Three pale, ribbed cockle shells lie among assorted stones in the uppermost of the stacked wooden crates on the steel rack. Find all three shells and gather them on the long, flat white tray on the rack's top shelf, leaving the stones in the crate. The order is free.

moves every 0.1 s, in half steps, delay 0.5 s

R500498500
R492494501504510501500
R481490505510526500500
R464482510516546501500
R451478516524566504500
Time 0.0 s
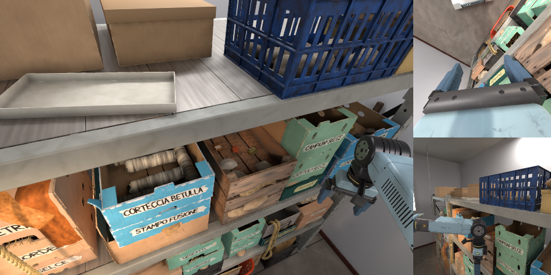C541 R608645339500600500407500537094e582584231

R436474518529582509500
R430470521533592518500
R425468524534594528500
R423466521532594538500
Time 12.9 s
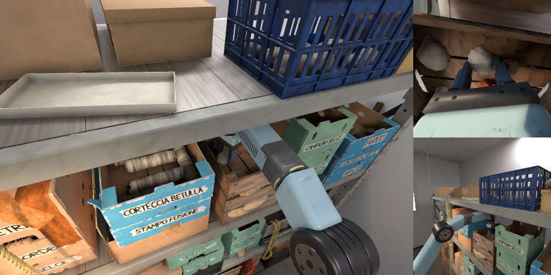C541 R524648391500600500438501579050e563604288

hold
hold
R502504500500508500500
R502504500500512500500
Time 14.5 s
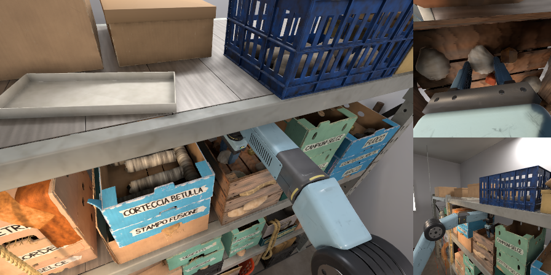C541 R525646391488597520451476584049e568596274

R501492496517500509500
R500494498513500506500
R500496500507500505497
R500496498504500503509
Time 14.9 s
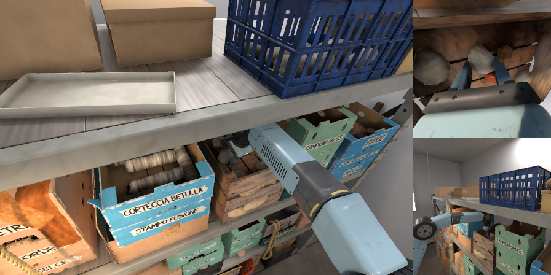C541 R526645390480591535454459579049e571592265

hold
R500500500500500498497
hold
R498496500500500500500
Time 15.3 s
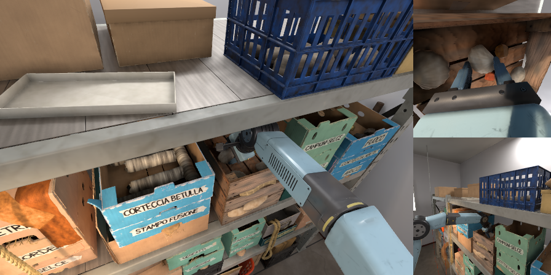C541 R526644390474585546458447574048e574589257

R498498500500500500497
hold
R500498498500500500497
hold
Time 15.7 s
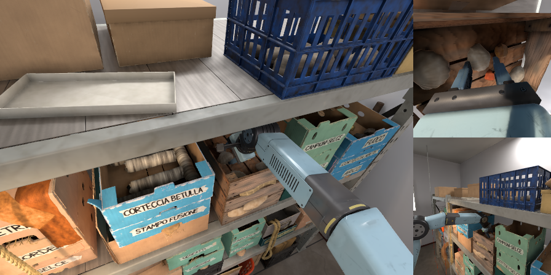C541 R526644390474585546457447573045e574589257

R500496498500500500523
R498494500
R496492499498498500500
R496494497492498497500
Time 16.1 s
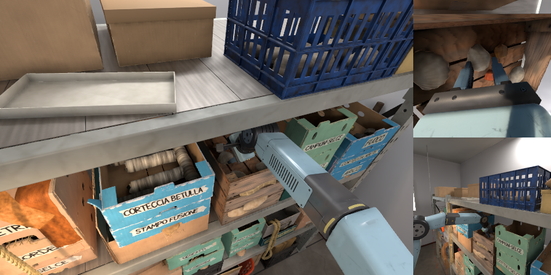C541 R526644390474585546457447574039e574589257

R496498497489498494500
R492504497484500489500
R492508497476500486500
R492512499468500482500
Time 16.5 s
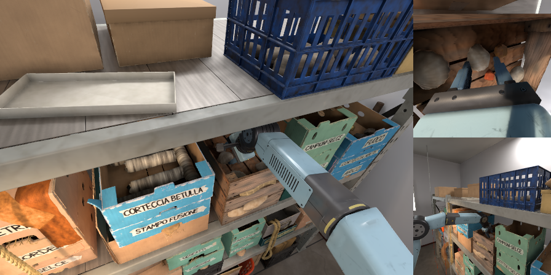C541 R526643390474585546457447574055e574589257

R496512499467500480500
R496512499467500480500
R498510500469500481500
R498508500472500483500
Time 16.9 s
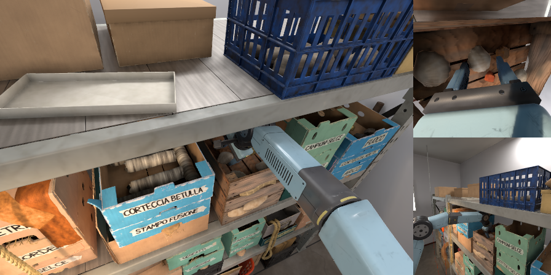C541 R525644389478590537454457578062e572590261

R498506498478500488500
R500504498485500491500
R500502498
hold
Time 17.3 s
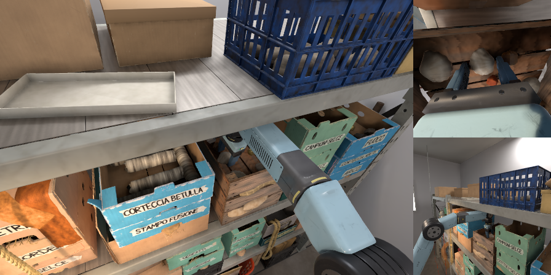C541 R524647390493599512450487585062e566598279

R500498498
R500498500500500500497
hold
hold
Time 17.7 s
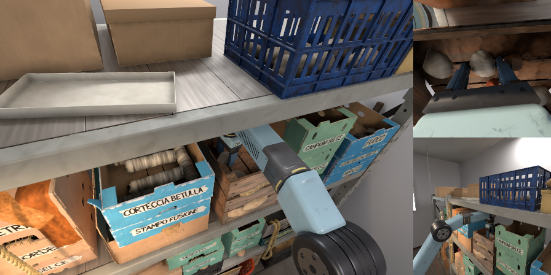C541 R524648390500600500449500586062e563602286

R500498498500500500497
hold
R498498500500500500497
hold
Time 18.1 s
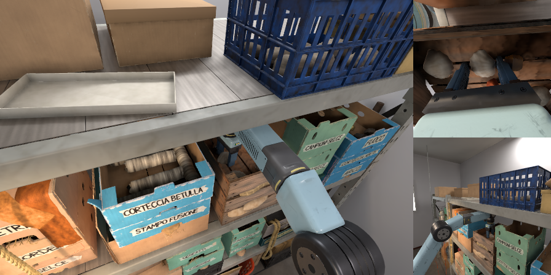C541 R524648389500600500449500586059e563603286

R500500500500500500497
hold
R500502498500500500497
hold
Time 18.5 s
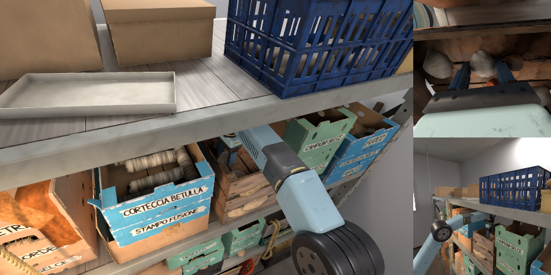C541 R524648389500600500449500586053e563603286

hold
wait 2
R500500500506500503500
R500498498509500506500
R500496498515500509500
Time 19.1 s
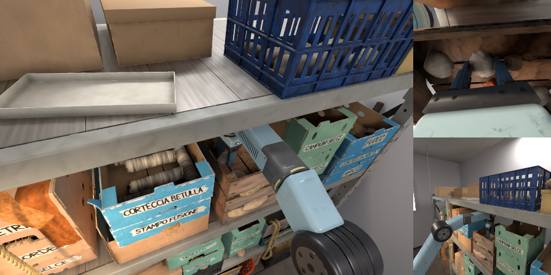C541 R524648389500600500449500586051e563603286

R500496498518500511500
R500494498520500512500
R500494498522500514500
R501492496524500514500
R503492494524500514500
R501492494524500514497
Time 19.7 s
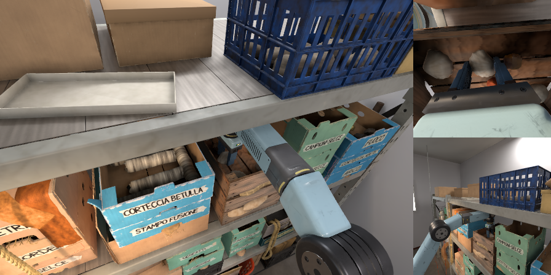C541 R524647389497600505449494586051e564601283

R501492496524500514500
R501492496520500512500
R501496496518500511500
R500496498515500509497
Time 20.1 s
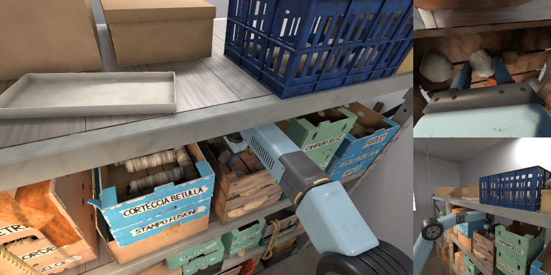C541 R524646389487597523451474583050e569594269

R500496500513500506500
R495498507509500506500
R489500514
R484502524
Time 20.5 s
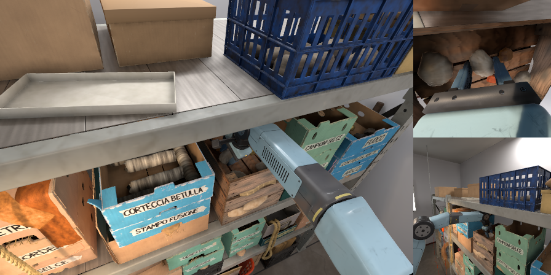C541 R525644388479591536454459578048e572591262

R481502529502500500497
R483502530500500500500
R483502528
R486502522498500500500
